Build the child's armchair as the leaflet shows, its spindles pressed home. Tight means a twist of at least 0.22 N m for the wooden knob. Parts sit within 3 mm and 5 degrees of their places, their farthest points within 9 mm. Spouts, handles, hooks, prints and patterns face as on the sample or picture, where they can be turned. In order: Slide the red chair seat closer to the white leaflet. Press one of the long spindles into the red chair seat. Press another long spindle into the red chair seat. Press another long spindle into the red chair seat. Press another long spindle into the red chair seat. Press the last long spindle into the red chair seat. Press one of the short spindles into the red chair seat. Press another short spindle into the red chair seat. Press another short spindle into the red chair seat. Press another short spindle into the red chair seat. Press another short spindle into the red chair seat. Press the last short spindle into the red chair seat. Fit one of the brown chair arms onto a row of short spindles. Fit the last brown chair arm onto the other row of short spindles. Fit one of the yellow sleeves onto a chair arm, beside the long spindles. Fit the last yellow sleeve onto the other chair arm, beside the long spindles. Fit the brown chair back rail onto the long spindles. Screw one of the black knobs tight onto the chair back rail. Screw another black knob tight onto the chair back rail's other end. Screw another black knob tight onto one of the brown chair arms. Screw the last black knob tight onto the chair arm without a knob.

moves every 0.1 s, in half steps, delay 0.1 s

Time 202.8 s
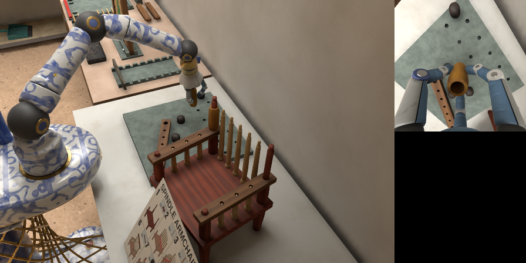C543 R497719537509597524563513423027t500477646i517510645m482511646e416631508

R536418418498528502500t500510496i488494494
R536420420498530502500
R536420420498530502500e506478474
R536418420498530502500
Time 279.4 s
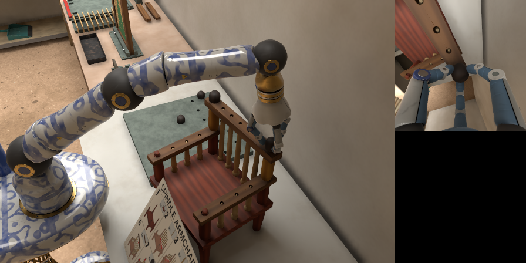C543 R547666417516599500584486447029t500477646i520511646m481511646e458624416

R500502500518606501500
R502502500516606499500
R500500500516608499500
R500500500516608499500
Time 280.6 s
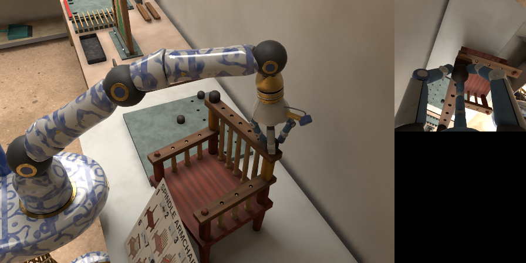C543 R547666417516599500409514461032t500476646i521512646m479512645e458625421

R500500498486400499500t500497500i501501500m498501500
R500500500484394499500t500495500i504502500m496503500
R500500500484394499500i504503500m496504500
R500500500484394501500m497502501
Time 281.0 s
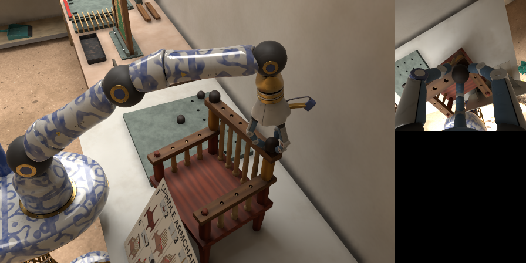C543 R547666417516599500464506407041t500471646i524514646m475514646e458624419

R500498500484394501500i502501501
R500500500484394499500i501501501
R498500500484396499500
R498498500484396499500
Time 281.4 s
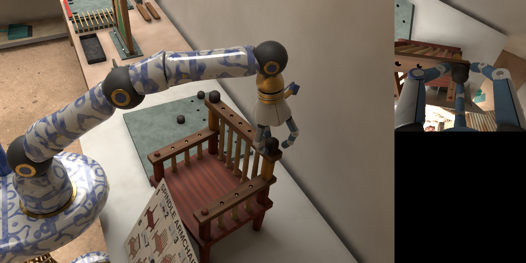C543 R547666417516599500543493410044t500470646i526515647m474515647e458624417

R500500500484394499500t500499500
R500500498484394499500
R500498498482394501500
R500498500482396501500
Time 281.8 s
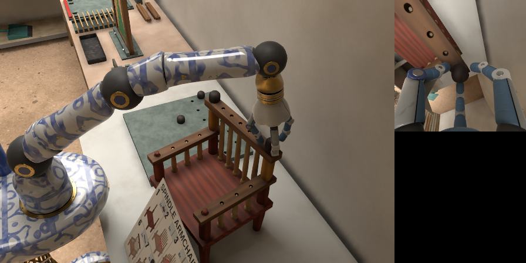C543 R547666417516599500595485471044t500469646i526515647m474515647e458624416

R500500500484396499500
R498500500484394499500
R498500500484394501500
R500500500484394501500
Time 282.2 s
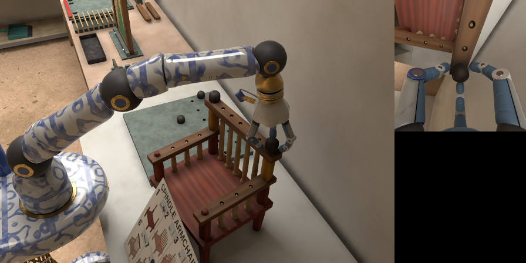C543 R547666417516599500585486551045t500469646i526515647m474515647e458624414

R500500500484394499500
R498500500484396499500
R498500500482396499500
R500500500484394499500t500502500i498498500m502499500
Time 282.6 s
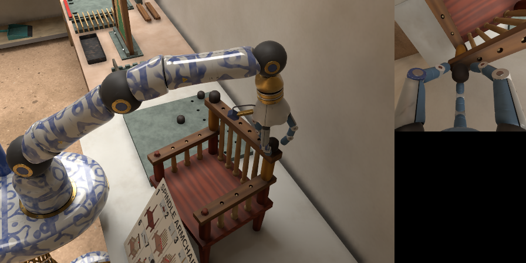C543 R547666417516599500522497598045t500469646i526515647m474515647e458623413

R500498500484394501500i497498499m503498499
R500498500482394499500t500505499i492495498m508496498
R500500500484394499500t500499500i499499500m501500500
R498500500484396499500t500503499i496498499m504498499
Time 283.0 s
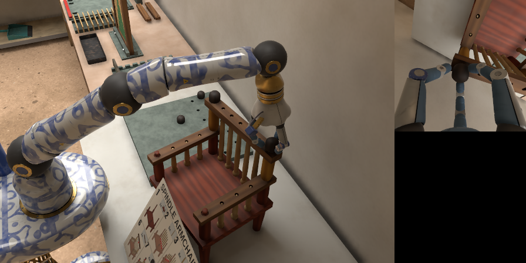C543 R547666417516599500444509582035t500472646i521512646m479512646e458624411

R500500500484396499500t500506498i493496497m507496497
R500500498484402499500t500509497i489494495m511494495
R500500498490440499500t500507498m509495496
R500498498496480500500i491494496m510495496
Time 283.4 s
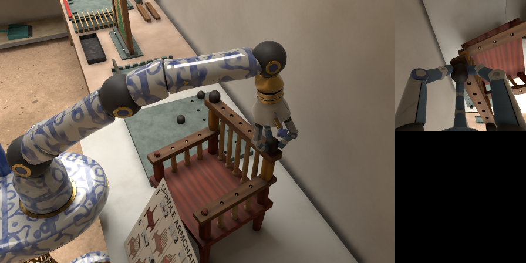C543 R546666417516599500406516529029t500476645i518512645m480510645e458624410

Rm510496497
R500500500500500500500i492493496
R500500500502508500500
R500500498506546500500t500506498
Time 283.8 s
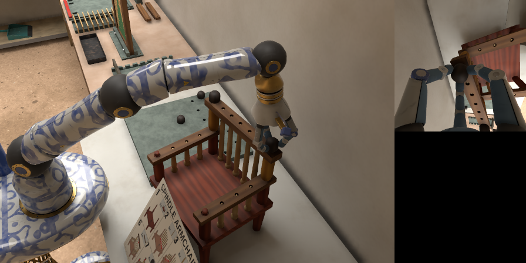C543 R546666417516599500407515535029t500476645i519511645m481511645e458624410

R502500498512586501500
R500500498516602501500
R500500498516606501500
R500500498516608501500i490496496m509493495
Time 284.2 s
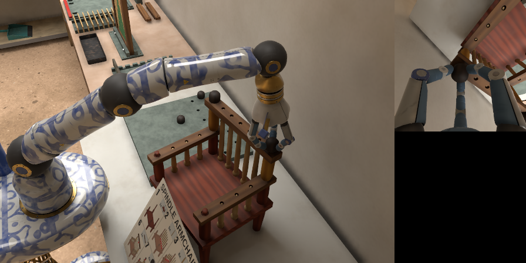C543 R547666417516599500459507591029t500477645i519510645m481513646e458624411

R500500500516608499500
R500500498516606499500
R500500498518606501500
R500500498518606501500e502502498
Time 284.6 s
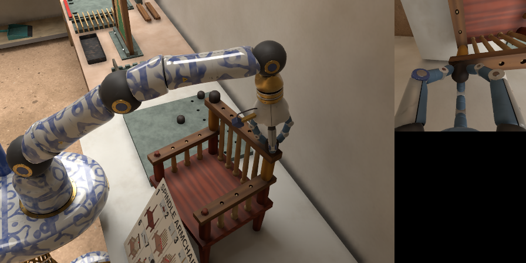C543 R547666417516599500529496596029t500477645i519511645m481513645e458624413

R500500498518606499500
R500500500518606499500t500504499i489496496m508491496
R500498500516606501500
R500500498516606501500i488497495
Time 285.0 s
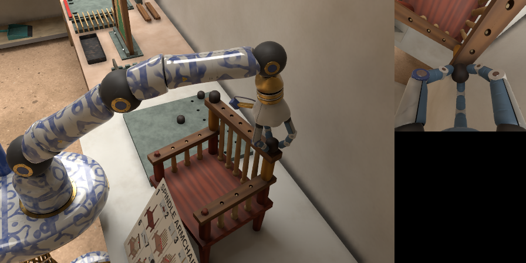C543 R547667417516599499593485534029t500477645i519511646m481512645e458624414

R498500498518606499500
R498500498518606499500
R500500500518608501500
R500500500516608501500m508493496
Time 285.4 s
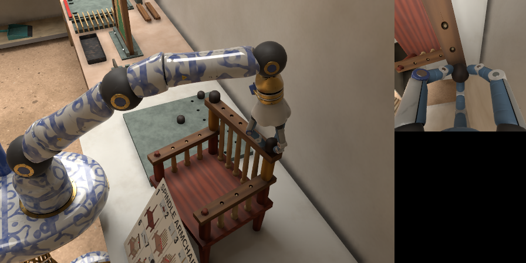C543 R547667417516599500592485463029t500477645i519512646m481511645e458624415

R498502500516606501500
R498502500518606499500t500506498m508494496
R500502500518606499500
R500500502516606499500
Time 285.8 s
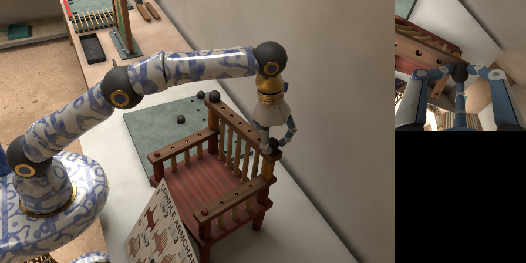C543 R547667417516599500525496403029t500476646i519511645m481510645e458624417

R500500502516606501500
R500500502518606499500
R500500502518606499500
R500500502516606499500i491495496m508495497
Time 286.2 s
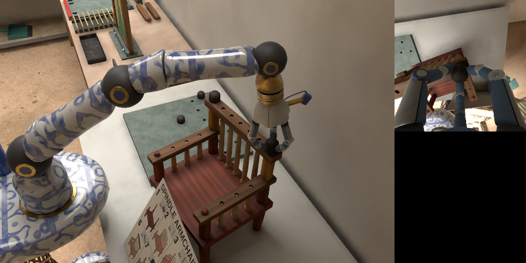C543 R546667417516599500455507411029t500476646i518512645m481510645e458624419

R502502502516606501500t500505498i493496497m506496498
R502502502518606501500t500502499i498499499m502499499
R502502500514590499500t500499500i500501500m500500499
R502502500502518498500t500498500i501501500m499500499
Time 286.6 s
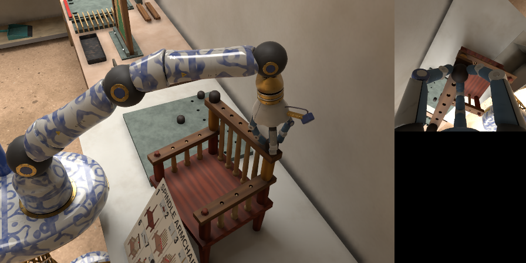C543 R547667417516599500406515468031t500476646i519512645m480512645e458624421

R500500502492442499500t500497500i501501500m499500500
R500500500486408501500t500497500i502501500m498500500
R502500500484402499500i502501500m498501500
R502500500484402499500m498501500
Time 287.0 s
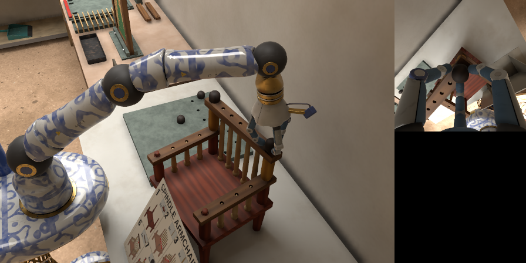C543 R547667417516599500440510421036t500472646i521514645m478512645e458624420

R500498498486402501500t500499500
R500500500486402501500i502501501m498501501
R500500500484402499500t500498501i503501501m498502501
R498498500484404499500i503501501m498502501
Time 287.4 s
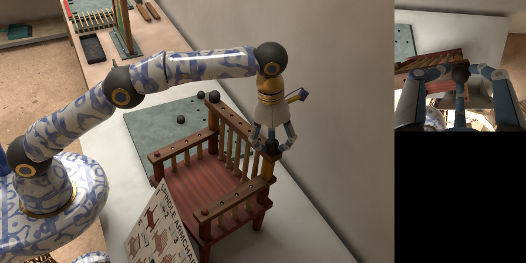C543 R547667417516599500511498401040t500471646i523515646m476513645e458624418

R500500500486404499500
R502500500486402501500t500499500i502500500m498501501
R500498500484402501500
R500500500484402499500i501500500
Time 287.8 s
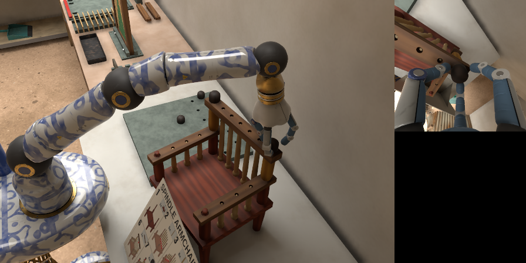C543 R547667417516599500575488435044t500470647i526515646m474515646e458624416

R500500500486402499500
R500500500486402501500
R500500500484402501500
R500500500484402499500
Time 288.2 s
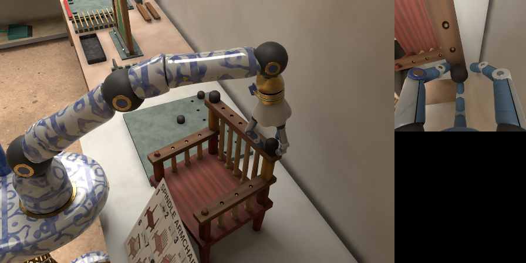C543 R547667417516599500599484506044t500469646i526515646m474515647e458624415

R498498500486404499500t500502500i498499500m502499500
R500500500486404501500i497498499m504498499
R500500500484402499500t500506498i493496497m508496497
R500500500484402499500t500501500i499500500m501499500
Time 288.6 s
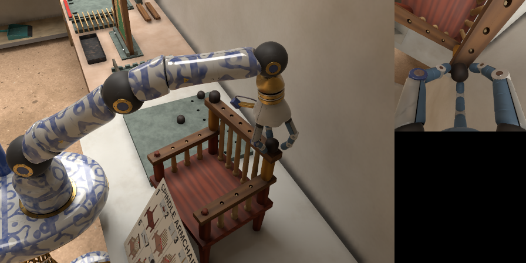C543 R547667417516599500567489573037t500472646i523513645m478513646e458624413

R498498500484402499500t500503499i497498499m504498499
R500500500484402501500t500500501i502501502m499501502
R500500500486410501500t500503501i499499501m502499501
R500500500492444499500t500503501i498499501m502499501
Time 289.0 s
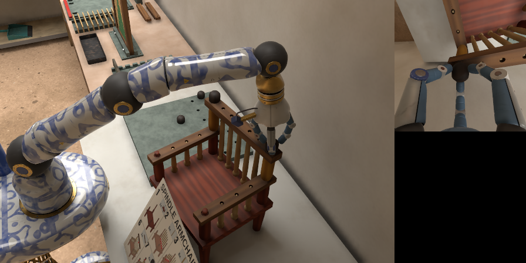C543 R547667417516599500501500600035t500474646i522513646m479512646e459625412

Rt500504500i497498500m504498500
Rt500500499i501500500m504497500
Rt500503499i498498499m502498499
R500500500502508500500t500507498i492495497m507496497
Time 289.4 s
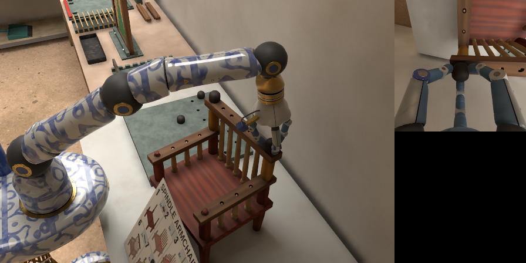C543 R547667417516599500492501600032t500475647i522513646m481511647e458624412

R500500500506544500500t500512496i487492494m512494494
R500500500512584501500t500512495i487492494m513493493
R500500502516602501500t500512495i486492493m513491493
R500498502518606499500t500513495i483492492m514490492
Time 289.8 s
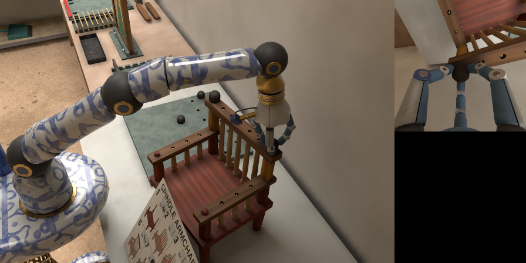C543 R547667417516599500545493589028t500477646i521511646m483512646e459625413

R500498502518606499500t500514494i481491491m515488491
R500498504516606501500t500515493i480491490m515488490
R502498504516606501500
R502498504518606499500t500514494
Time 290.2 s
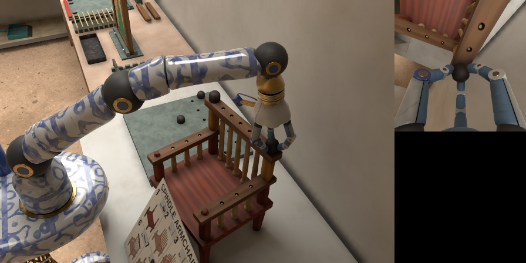C543 R547667417515599499597485517028t500478646i521511646m483511646e459625415

R500498502518606497500
R502500502518604497500
R502500504518604499500
R502500504518606499500
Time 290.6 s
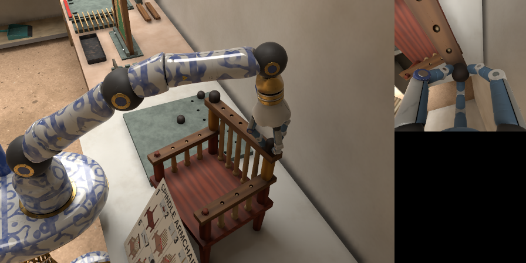C543 R547667417516599500585486448028t500477646i520512646m483511645e458624416

R504500504516606499500
R504500502516600499500
R504500502512574499500i481491490m515488492
R502500502508544499500
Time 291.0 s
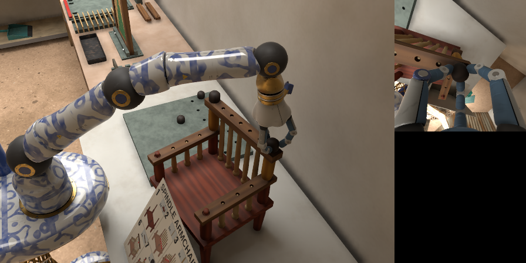C543 R547667417516599500530495405028t500477646i520510646m483511645e458625418

R502500502506532498500
R502498502504528498500
R504498500504522500500i480494491m513486493
R504498500504514500500
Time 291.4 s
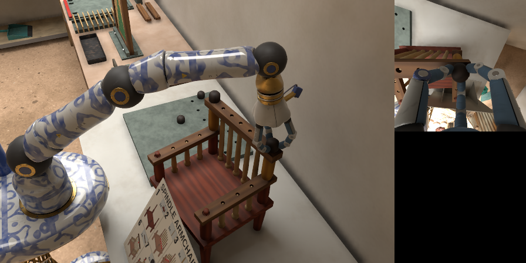C543 R547667417515599500508499400028t500477646i521509646m484512645e459625418

R502500500502510498500
R502500500502510498500i480496491m513484492
R502500500502510500500
R502500500502512500500t500515493i479497490m512483491
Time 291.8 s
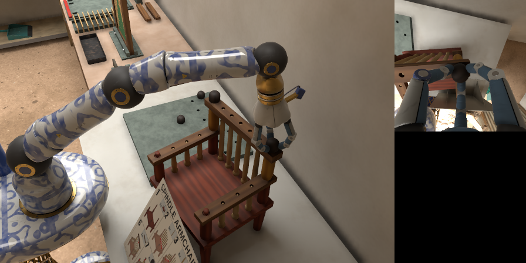C543 R547667417516599500502500400028t500477646i520509646m483513645e458625418

R500500500500496500500
hold
Rm512482492
hold
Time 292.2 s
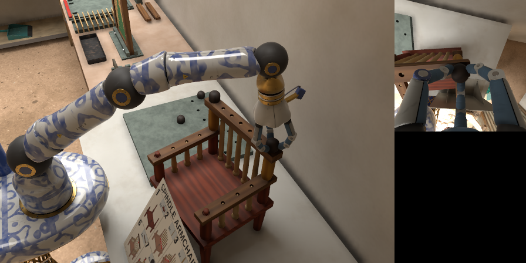C543 R547667417515599500505499400028t500477646i520510646m482511646e459625418

hold
R500500500502510500500t501516493i478497490m514482490
R500500500502520498500t501517492i477496489m515482489
R500500500504522498500m515481489
R500500500500496500500i476497489
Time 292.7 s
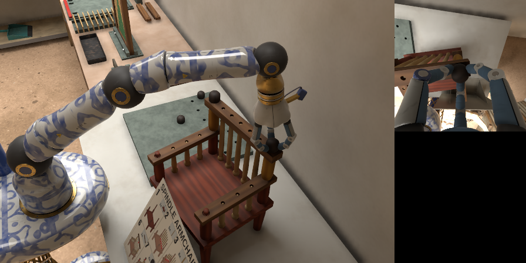C543 R547667417516599500494501400027t500477646i520510646m483511645e458624419

hold
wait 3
R500498500t500513494i482496492m512486492
Rt500505498i494499498m504495498
R500496500t500499500i501500500m499500500
